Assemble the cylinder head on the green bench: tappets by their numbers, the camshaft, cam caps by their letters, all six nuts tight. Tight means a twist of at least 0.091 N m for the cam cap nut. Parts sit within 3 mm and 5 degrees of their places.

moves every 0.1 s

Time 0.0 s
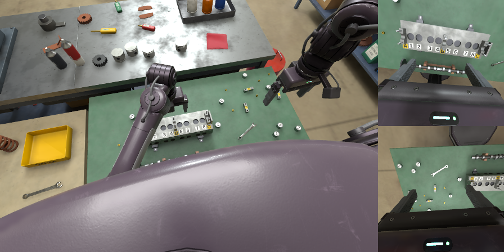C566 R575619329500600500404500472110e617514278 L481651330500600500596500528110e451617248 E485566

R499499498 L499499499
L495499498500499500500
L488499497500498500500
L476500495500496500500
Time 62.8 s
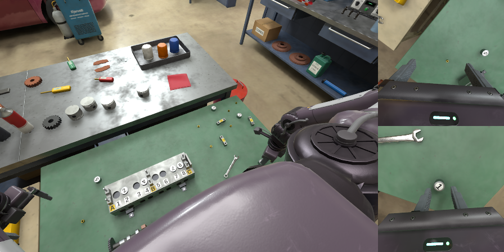C554 R587686339500600500555500584043e607550308 L376655271500600500540500592110e445622220 E464554

hold
hold
R500499499
R500503499
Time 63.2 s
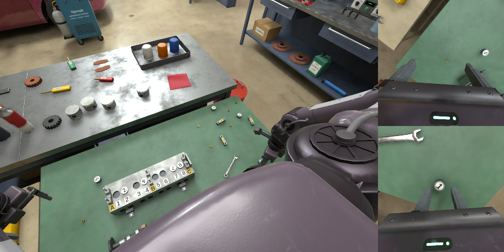C554 R587686339500600500555500584043e607550308 L376655271500600500540500592110e445622220 E464554

R499510498
R498515497
R499516497
R499511498
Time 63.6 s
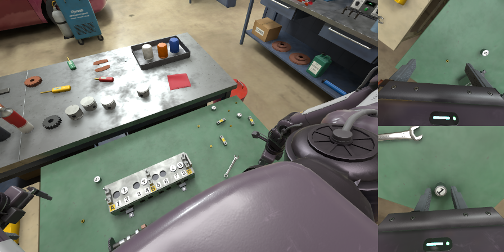C554 R587692338500600500555500584043e603553313 L376655271500600500540500592110e445622220 E464554

R500504499
hold
hold
R500499499500500500460
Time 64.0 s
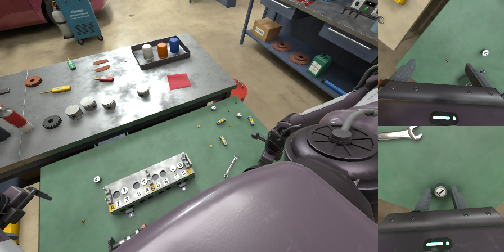C554 R587694338500600500555500584043e603554314 L376655271500600500540500592110e445622220 E464554

R500499499500500500460
R500499499500500500460
R500499499500500500460
hold
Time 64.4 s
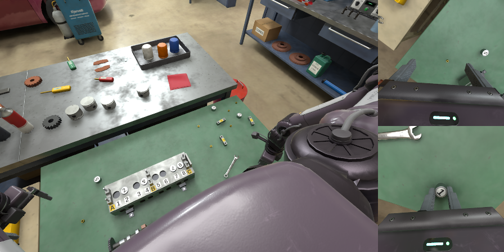C554 R587694338500600500555500584026e603554314 L376655271500600500540500592110e445622220 E464554

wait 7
R499499498
hold
hold
hold
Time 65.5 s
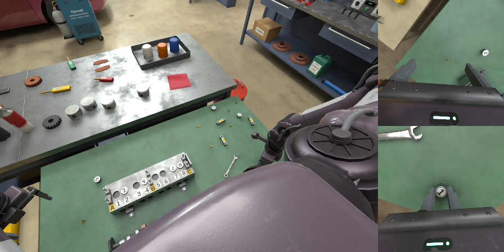C554 R587694338500600500555500584026e603554314 L376655271500600500540500592110e445622220 E464554

R499492499
R499482499
R500469498
R501458498
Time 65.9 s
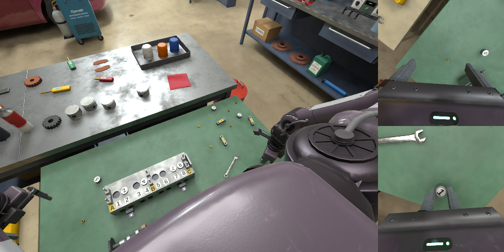C554 R587683338500600500555500584026e607550308 L376655271500600500540500592110e445622220 E464554

R500453499
R500454498
R500465499
R499479499
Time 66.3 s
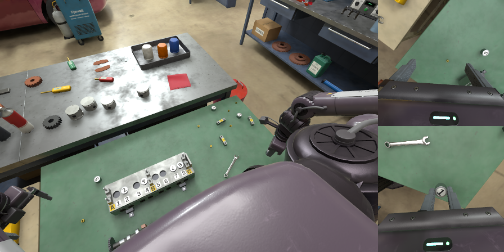C554 R587667338500600500555500584026e613543295 L376655271500600500540500592110e445622221 E464554

R499490499
hold
hold
hold
B501500503
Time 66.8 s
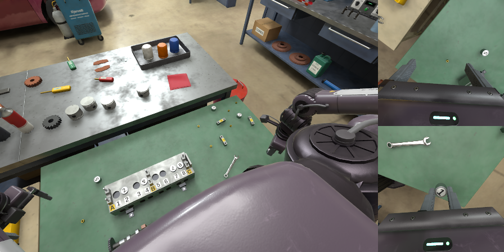C554 R586665338500600500555500584026e614542293 L376655271500600500540500592110e445622220 E464554

B501499513
B502499528
B504499542
B505498553
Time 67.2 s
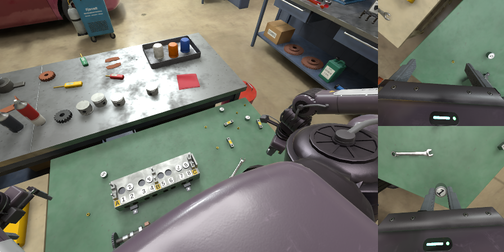C554 R586665338500600500555500584026e611542296 L375655271500600500540500592110e444622219 E464554

B505498562
B505498568
B506498571
B506498570
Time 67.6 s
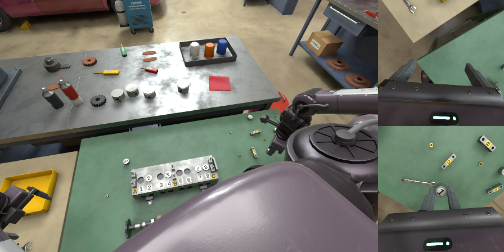C554 R586665338500600500555500584026e611542296 L376655271500600500540500592110e445622219 E464554

B506498566
B505498560
B504498551
B503499539
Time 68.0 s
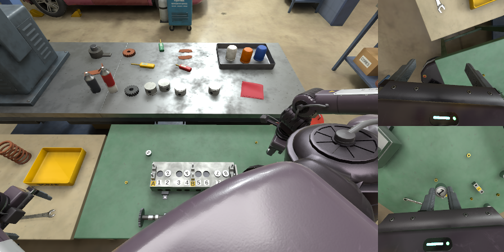C554 R587665338500600500555500584026e614542293 L376655271500600500540500592110e445622220 E464554

B502499526
B501499512
hold
hold
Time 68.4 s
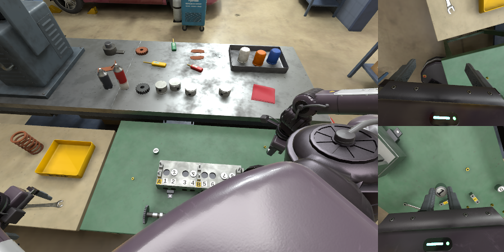C554 R587665338500600500555500584026e614542293 L376655271500600500540500592110e445622220 E464554

hold
hold
hold
R493497498500499500500
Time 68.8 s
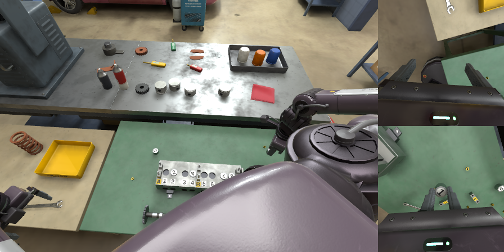C554 R586665338500600500555500584026e614542293 L376655271500600500540500592110e445622220 E464554

R484496496500498500500
R470493493500496500500
R459490491500494500500
R453489491500494500500
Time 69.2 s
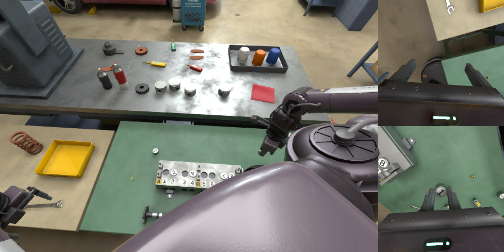C554 R574662336500600500550500587026e612543296 L376655271500600500540500592110e445622220 E464554

R451490490500494500500
R450490491500493500500
R451490491500493500500
R451490490500493500500
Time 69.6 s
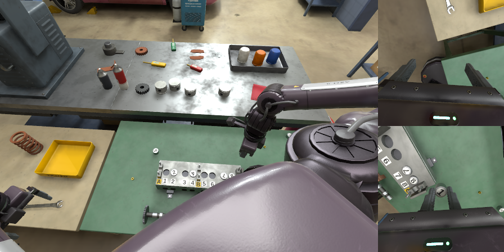C554 R552658332500600500541500591026e608547306 L376655271500600500540500592110e445622220 E464554

R450491490500493500500
R450492490500494500500
R450492491500494500500
R449493491500493500500e461514539
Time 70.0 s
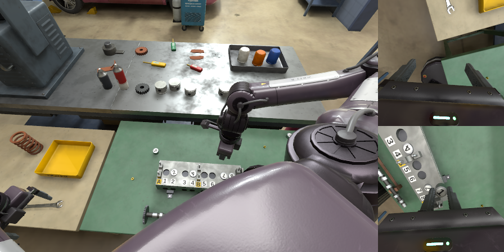C554 R530655328500600500531500595026e597554321 L376655271500600500540500592110e445622220 E464554

R450495490500493500500
R450497491500493500500
R450501489500493500500
R450504490500493501500
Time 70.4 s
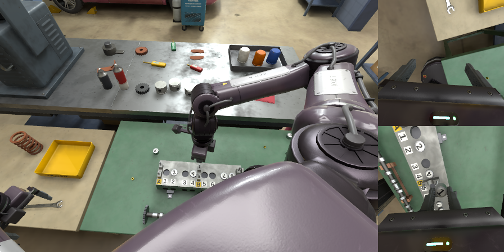C554 R508654324501600500520500598026e575560336 L376655271500600500540500592110e445622220 E464554

R450507490500493501500e444506520
R451509490500494500500e441503516
R452510491500494500500e444507509
R457512491500494501500e451509503
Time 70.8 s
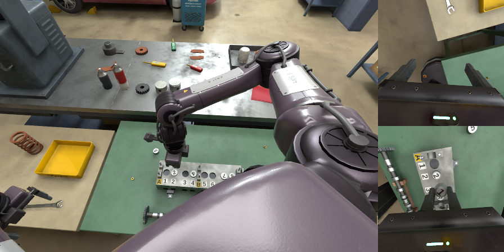C554 R486658319501600500511500599026e550564342 L376655271500600500540500592110e446622220 E464554

R466513493501495501500
R481513496501497501500
R493513498
R500508499
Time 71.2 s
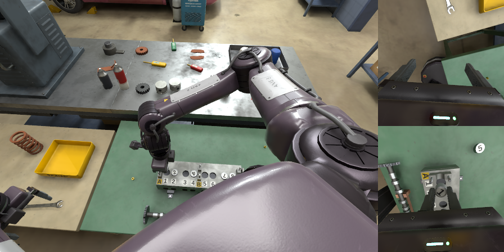C554 R476664318500600500506500600026e540567342 L376655271500600500540500592110e446622220 E464554

hold
hold
hold
R501506499
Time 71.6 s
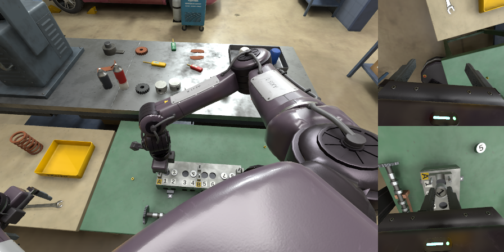C554 R476665317500600500506500600026e540567341 L376655271500600500540500592110e446622220 E464554

R502512499
R502517499
R501519499
R500516500500500500500
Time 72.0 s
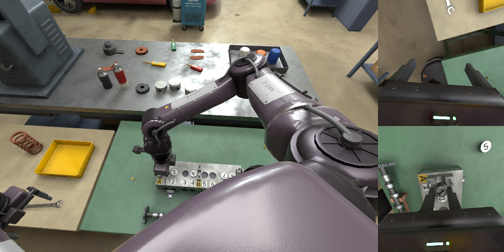C554 R476671317500600500506500600026e539571341 L376655271500600500540500592110e446622220 E464554

R501511499
R501509499
R501508499
R501504499
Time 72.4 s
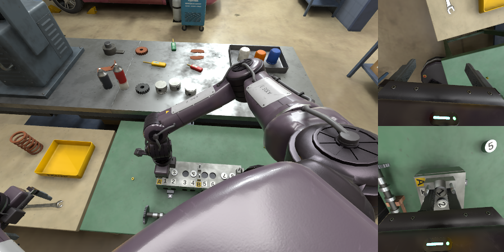C554 R476677318500600500506500600026e538573340 L376655271500600500540500592110e446622220 E464554

R501502499
hold
hold
R501502499500500500514
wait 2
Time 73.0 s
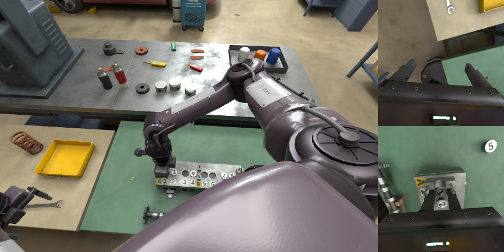C554 R476677318500600500506500600026e538573340 L376655271500600500540500592110e446622220 E464554

hold
hold
hold
R501497500
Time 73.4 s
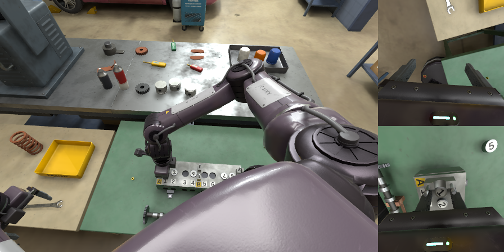C554 R476677318500600500506500600040e538573340 L376655271500600500540500592110e446622220 E464554

R501489502
R503479510
R507472524
R507476536
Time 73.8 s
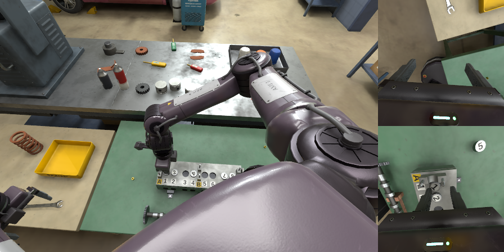C554 R478669323500600500506500600040e542569341 L376655271500600500540500592110e446622220 E464554

R503490543
R494505544
R482516541
R472522534
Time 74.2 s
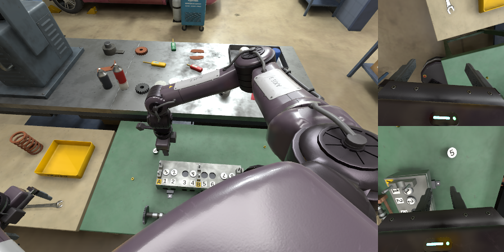C554 R474670342500600500506500600040e540567341 L376655271500600500540500592110e446622220 E464554

R464522526
R465520517
R473519509
R484519505
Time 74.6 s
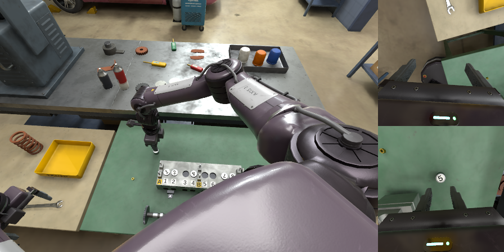C554 R462679351500600499506501600040e523573337 L376655271500600500540500592110e447622220 E464554

R494519501
R499514499
hold
hold
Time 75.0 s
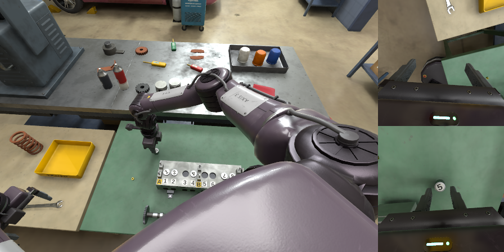C554 R458686352500600500506500600040e518576334 L376655270500600500540500592110e446622220 E464554

hold
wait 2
R502499500
hold
hold
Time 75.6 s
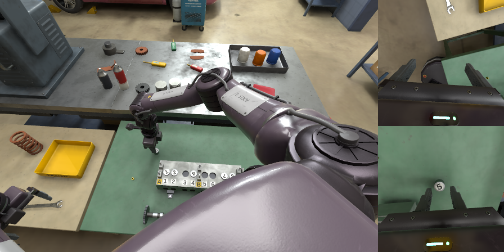C554 R458686352500600500506500600040e519576334 L376655271500600500540500592110e446622220 E464554

hold
R501506497
R501514496
R501516496
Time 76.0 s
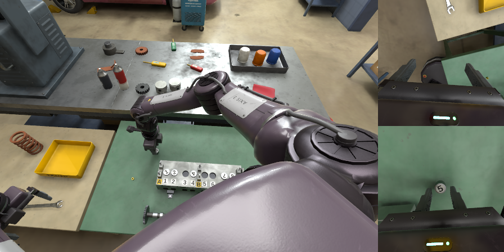C554 R458690351500600500506500600040e518578333 L376655271500600500540500592110e446622220 E464554

R501514498
R501508499
hold
hold
R502499499500500500460
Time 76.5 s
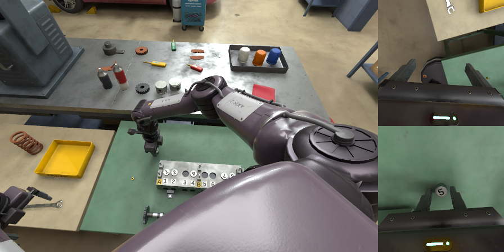C554 R458693351500600500506500600040e516580331 L376655271500600500540500592110e446622220 E464554

hold
hold
hold
hold
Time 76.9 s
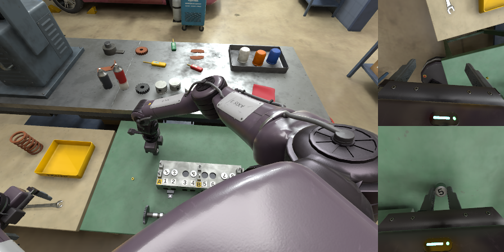C554 R459693351500600500506500600026e516580331 L376655271500600500540500592110e446622220 E464554

hold
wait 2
R501491499
R503482498
R509471494
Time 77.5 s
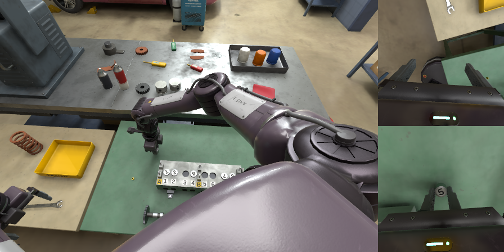C554 R459690351500600500506500600026e519578333 L376655271500600500540500592110e446622220 E464554

R516462490
R525461485
R531464480e536479513
R534466478
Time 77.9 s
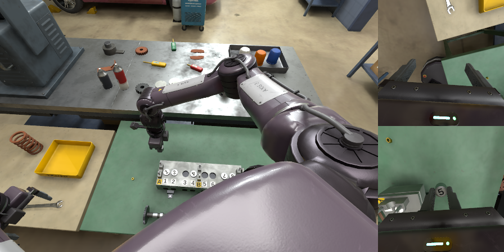C554 R469673345500600501506500600026e534569340 L376655270500600500540500592110e446622220 E464554

R535467477
R536470477
R537474476
R539476475
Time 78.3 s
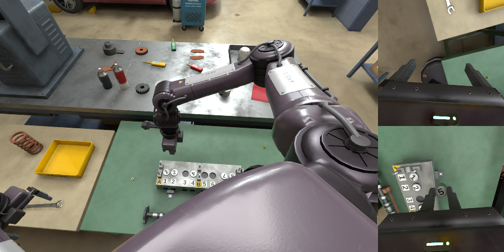C554 R485660335500600500506500600026e553562342 L376655271500600500540500592110e446622220 E464554

R540478474
R541480473
R541485473
R540496474
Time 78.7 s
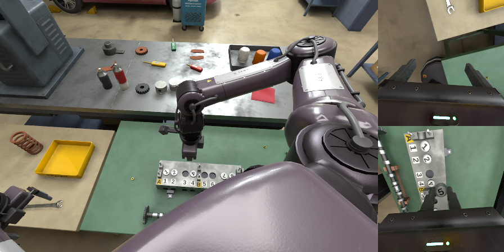C554 R501652325500600500506500600026e571558338 L376655271500600500540500592110e446622220 E464554

R538509475
R529520481
R518527487e508504495
R508525493e499504500
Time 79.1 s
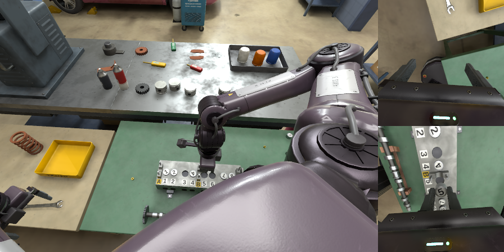C554 R516660316500600500506500600026e580559333 L376655271500600500540500592110e445622220 E464554

R502518498e496507500
R501509499e497505500
R500502499
hold
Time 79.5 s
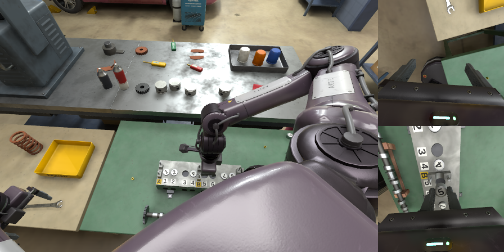C554 R517665316500600500506500600026e580561333 L376655271500600500540500592110e446622220 E464554

hold
hold
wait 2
R499499499
hold
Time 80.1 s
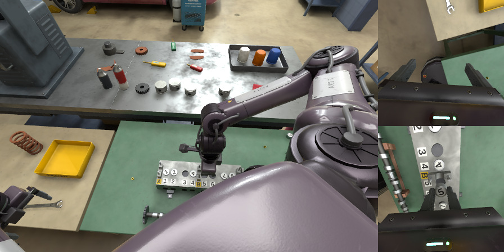C554 R516664316500600500506500600026e580561333 L376654271500600500540500592110e445622220 E464554

hold
hold
R500506498
R500513498
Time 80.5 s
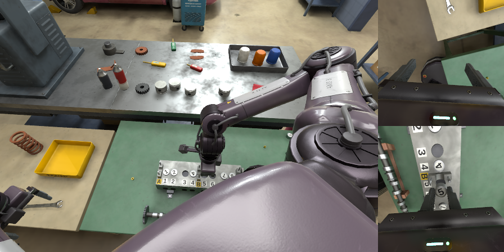C554 R516667316500600500506500600026e580561334 L376654271500600500540500592110e445622220 E464554

R501517498
R501518498
R500515498
R500511499
